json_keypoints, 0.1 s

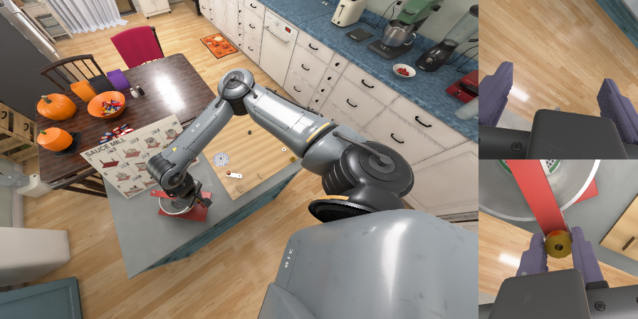R 422 -115 1064, -1 0 -100, 12 -99 0, 29. L 386 370 1331, 0 0 -100, 0 -100 0, 94. Base. Head -63 63. Camera 189 -56 1739, 21 -40 -89, -89 -45 0
{"right": {"points": [422.9, -114.7, 1184.3, 419.2, -90.0, 1064.3, 424.9, -139.1, 1064.2]}, "left": {"points": [385.5, 370.2, 1450.5, 385.6, 313.2, 1330.5, 385.5, 427.2, 1330.6]}, "base": [0.0, 0.0, 0.000], "head": [-1.101, 1.101]}

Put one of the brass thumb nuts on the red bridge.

{"right": {"points": [422.9, -114.5, 1183.3, 418.2, -82.4, 1063.4, 425.8, -146.4, 1063.3]}, "left": {"points": [385.5, 370.2, 1450.6, 385.6, 313.3, 1330.6, 385.5, 427.3, 1330.6]}, "base": [0.0, 0.1, 0.000], "head": [-1.099, 1.100]}
